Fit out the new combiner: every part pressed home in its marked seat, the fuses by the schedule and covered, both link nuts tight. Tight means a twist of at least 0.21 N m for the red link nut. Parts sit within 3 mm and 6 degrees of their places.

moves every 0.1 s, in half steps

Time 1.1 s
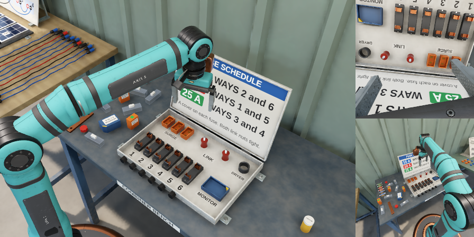C544 R510693461500600500406500535110

R497498499
E490492
E465472
E435447
E413429
E411428
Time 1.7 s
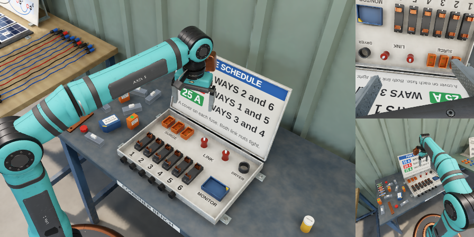C544 R510694461500600500406500535110

E433446
hold
hold
hold
hold
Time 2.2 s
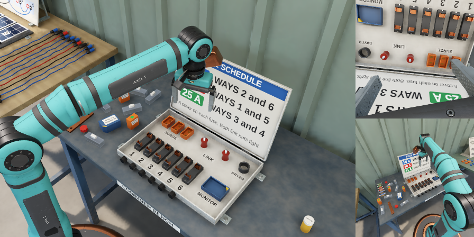C544 R510694461500600500406500535110

hold
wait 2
E508512
E525539
E547573
E566602
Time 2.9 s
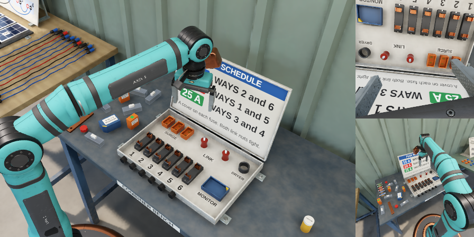C544 R510694461500600500406500535110

E574614
E568605
E550577
hold
hold
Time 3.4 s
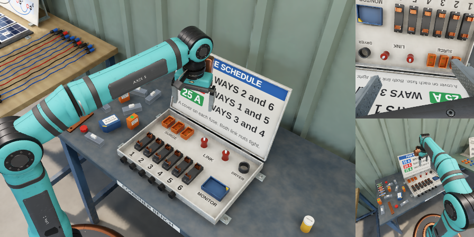C544 R510694461500600500406500535110

hold
hold
hold
hold
R494498500500500500460
R479504506500500500460
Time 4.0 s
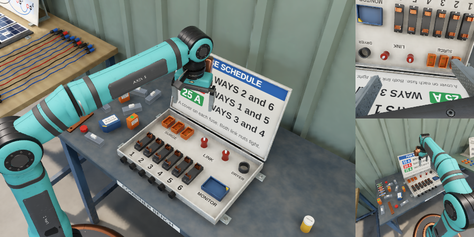C544 R510694461500600500406500535102

R459512516500502500460
R430522531500504500500
R405532543500508500500
R387540552500512500500
R376544556502516499500
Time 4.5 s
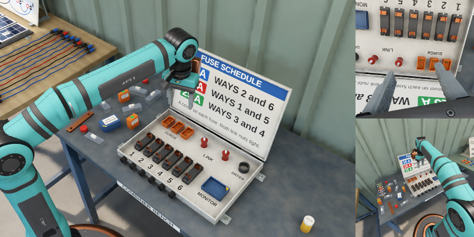C544 R497698467500600499408500538062

R372546558502520499500
R373548558502524499500
R371548559500528500500
R373548559501532502500
R372546558501536502500
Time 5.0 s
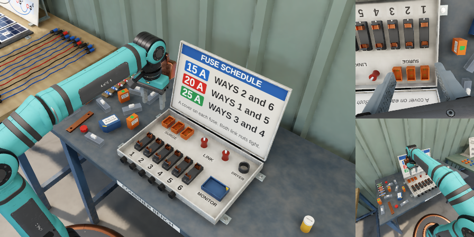C544 R474708479500600499415501552062

R371546558501538502500
R371548559501538502500
R371548558501536502500
R372548559503534500500
R373550558503530500500
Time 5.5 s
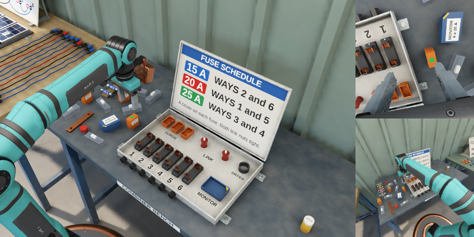C544 R449717490500600499430501571062

R379560555501526501500
R389576551501522501500
R410592542502518501500
R431602532502514501500
R455594519
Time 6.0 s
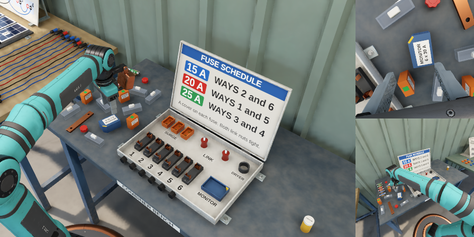C544 R429732500500600500441500581062

R476576510502506501500
R489548502
R496524499500502500500
hold
hold
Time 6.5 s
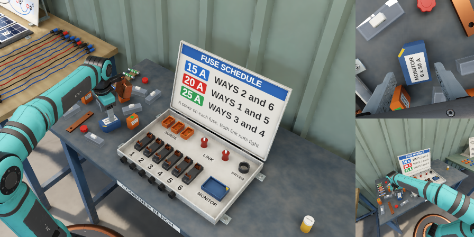C544 R426742501500600500443500582062

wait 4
R499496497
hold
hold
R501512498
R501530498
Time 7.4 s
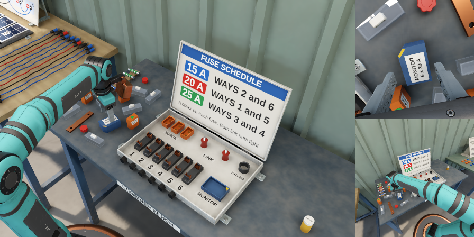C544 R426743501500600500443500582062

R500548500
R500556500
R498550499
R499540497
R499524497
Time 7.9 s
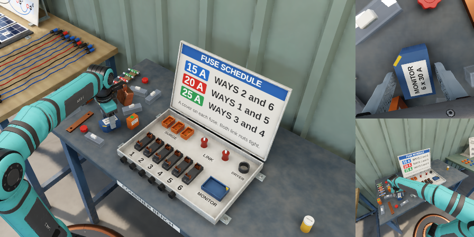C544 R426752501500600500443500582062

hold
hold
hold
hold
R500498500500500500460
R500498500500500500460
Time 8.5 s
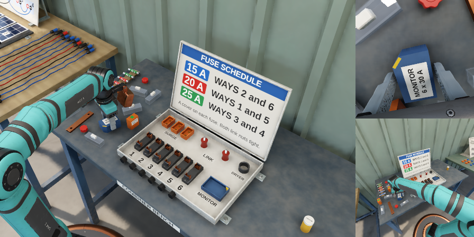C544 R427753501500600500443500582050

R500498500500500500460
R499498497500500500490
R499494497500500500490
R499476497500498500490
R502452497500496500500
R510420490502484501500
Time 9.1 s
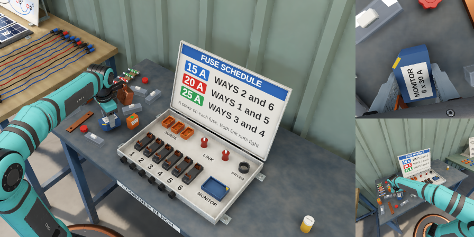C544 R427750501500600500442500582049

R524398480500472500500
R545396461500460500500
R567410443500454500500
R589440426500450500500
R602464418500450500500
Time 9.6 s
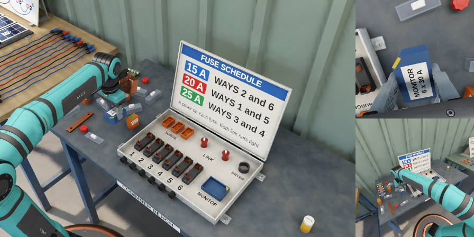C544 R437734493499600500423499563049

R609484412499448498500
R610494411499448498500
R612498409499448498500
R612498409499448498500
R612498409499448498500
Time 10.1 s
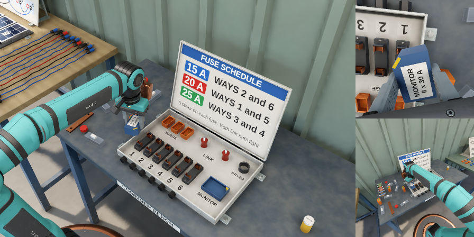C544 R459732476499600500406499533049

R612498408499448498500
R611498408499448498500
R614498409500448498500
R612500408500448498500
R613500408500448498500
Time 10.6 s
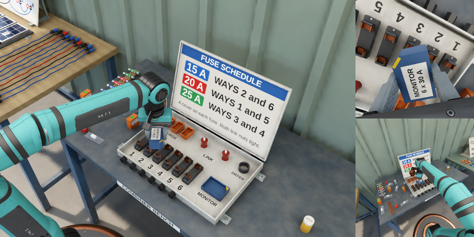C544 R480732459500600500400500499049

R613500409500448498500
R614498408498448498500
R612498410498448498500
R612500408498448500500
R612500409498448500500
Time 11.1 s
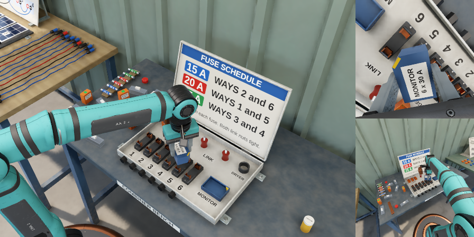C544 R502732442500600501406500465049

R612500408498448499500
R612504410498448499500
R610510411498448499500
R601530418498450499500
R588548427498452499500
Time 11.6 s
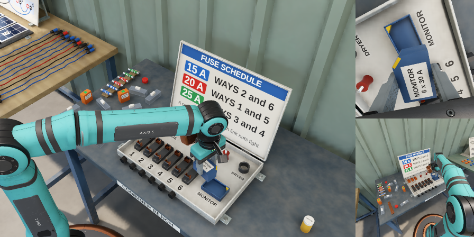C544 R522735425499600500423500436049

R562560447498460499500
R538556467499470499500
R517540486
R506522495
hold
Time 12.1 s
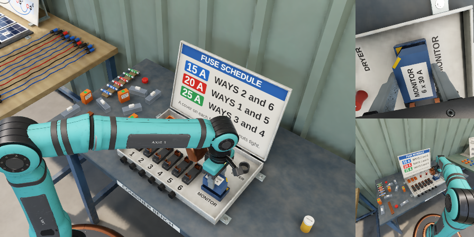C544 R529744420500600499435499424049

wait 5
R496496498
hold
hold
R494508500
R494520500502498499500
R494528500
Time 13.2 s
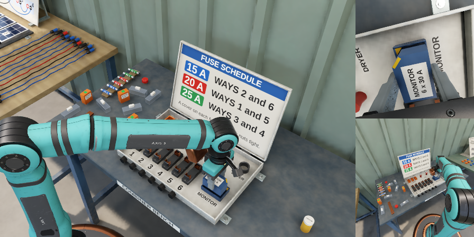C544 R529745420500600499435500424049

R496530498
R499530498
R497532500
R497542500
R496534501
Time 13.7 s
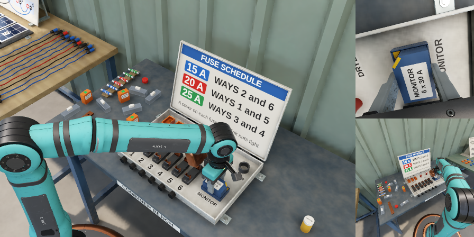C544 R529750420501600499435500424049

R494534500501500502500
R494532500
R494516500
R494502500
R494498500
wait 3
R494498500501500502510
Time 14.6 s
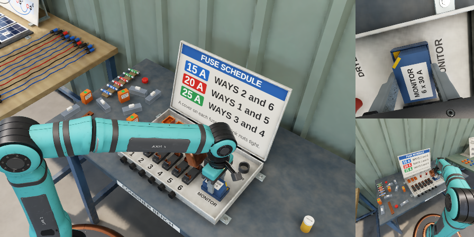C544 R529750420501600500435500424049

R494496500501500502508
R497494500
R499490498
R499472498
R502454496
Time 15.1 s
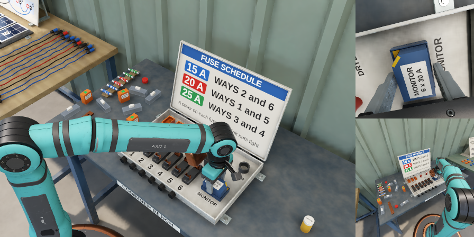C544 R529749420500600500435500424057

R521436487
R545432475
R577444458500498500500
R602462444
R619480436500496500500
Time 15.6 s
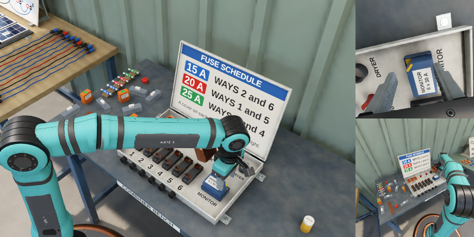C544 R538738415500600500436500423057

R626490433500496500500
R628494429499494498500
R628496428499494498500
R630498428499494498500
R630498429499494498500
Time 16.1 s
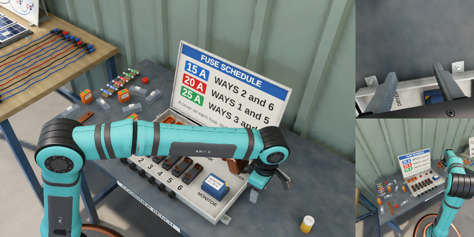C544 R563737402500600500438500421057

R631498430499494498500
R629498431499494498500
R624498431
R617498435500496500500
R597498446
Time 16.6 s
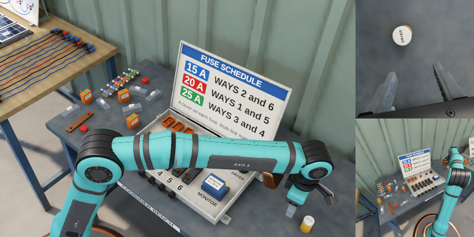C544 R588737389500600500441500419057

R574498459
R544498476
hold
R505496494
hold
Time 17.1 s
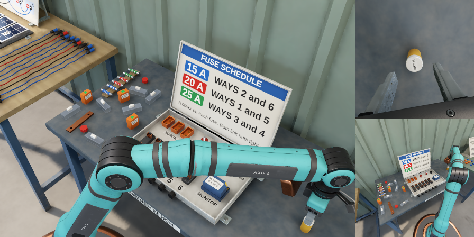C544 R598737384500600500442500419057

hold
hold
R499516498499500498486
R500534500
R498554501
R498562501500500500500
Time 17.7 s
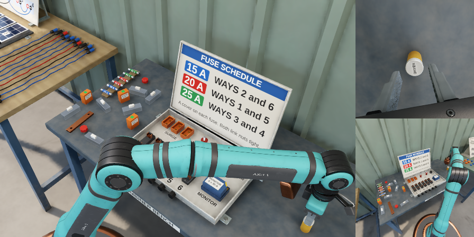C544 R598741384500600500442500419043

R497556500
R497542500
R496526498
hold
hold
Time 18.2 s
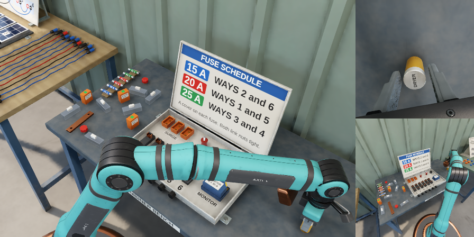C544 R598750384500600500442500419043

R499498498
hold
hold
R497498500500500500460
R497498500500500500460
R497498500500500500470
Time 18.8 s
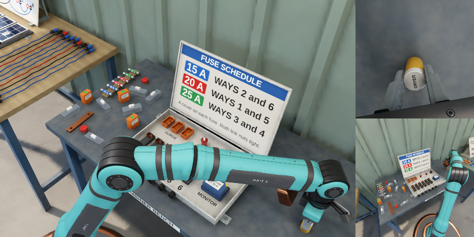C544 R598750384500600500442500419029

hold
R497486500
R497464502
R486442518
R466424542
R445430571500502500500
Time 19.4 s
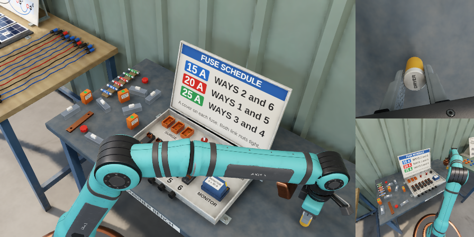C544 R596742388500600500442500419029

R427446597500504500500
R417468614
R411484622502506499500
R409492625502506499500
R407496625503508500500
